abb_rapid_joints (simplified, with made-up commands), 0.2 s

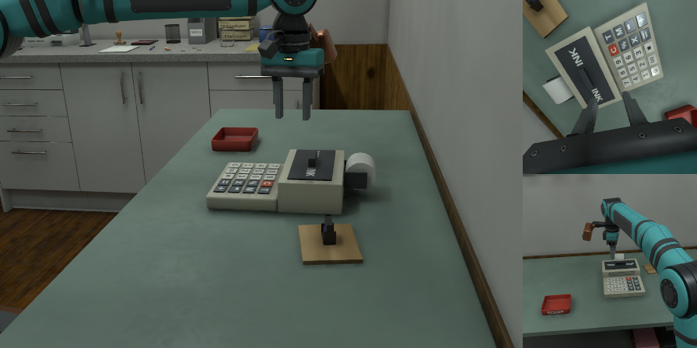R joints -13 18 72 0 90 -64, 820 173 155, -1 0 -100, -97 22 1, 44. Camera 902 -825 412, -14 92 -36, 99 13 -3
MoveAbsJ [-12.8,18.0,72.3,0.1,89.7,-64.2], v10, fine, tool0;
g_MoveTo 44.0;

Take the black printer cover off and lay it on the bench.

MoveAbsJ [-10.1,20.4,70.1,0.1,89.1,-76.9], v200, fine, tool0;
